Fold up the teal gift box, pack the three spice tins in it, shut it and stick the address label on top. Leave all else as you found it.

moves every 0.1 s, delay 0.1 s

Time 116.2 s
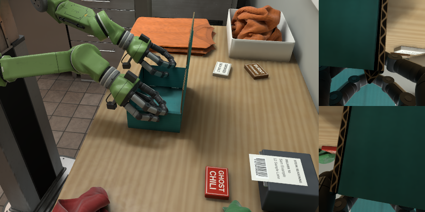C538 R500637414581548467530513594004t518497644i518517643m482503647r482494649e375600419 L508635471585550484515507599007t519511642i518487643m482494645r482504645e397598532

Li500516494
hold
Lt500493498i500514495m500526487r500474486
L501501500t500499501i500505499m500517493r500483493
L501503500t500500501i500503500m500515494r500485494
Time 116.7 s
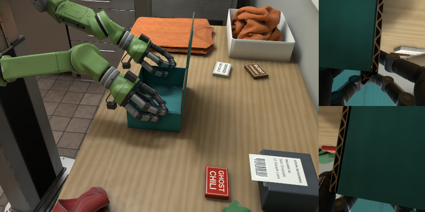C538 R500637414581548467530513594004t518497644i518517643m482503647r482494649e375600419 L508635471585550484515506599006t519510643i518487644m482495646r482504646e397598532

L501505500i500503499r500484493
L502507500t500497498i500507497m500518490r500481490
L502508500t500494497i500510496m500521489r500479488
L501508501t500492496i500513494m500524486r500476486
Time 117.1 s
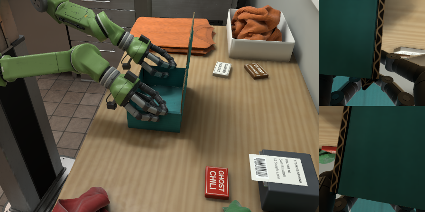C538 R500637414581548467530513594004t518497644i518517643m482503647r482494649e375600419 L508636471585550484515507599008t519511644i518487644m482494647r482505647e397598532

L501509501t500492496i500516493m500527484r500475485
Lt500490495i500518491m500529482r500473482
L501510501t500489495i500519491m500530481r500472482
hold
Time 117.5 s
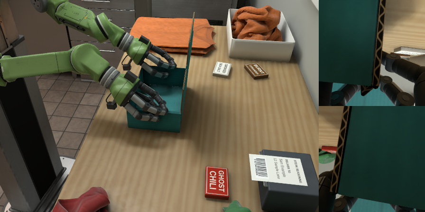C538 R500637414581548467530513594004t518497644i518517643m482503647r482494649e375600419 L508636471586549483515507599006t518510643i518488643m482494647r482503646e397598532

hold
hold
L499513502498500502500
L498516502496500503500
L498519502
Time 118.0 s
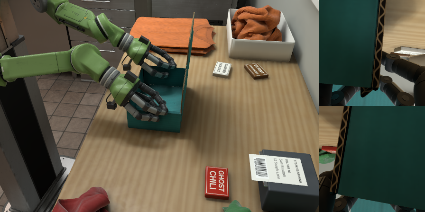C538 R500637414581548467530513594004t518497644i518517643m482503647r482494649e375600419 L508636471586548483515508598005t518510643i518489643m482494647r482503646e397598532

L498521502
L498523502
L498524502
hold
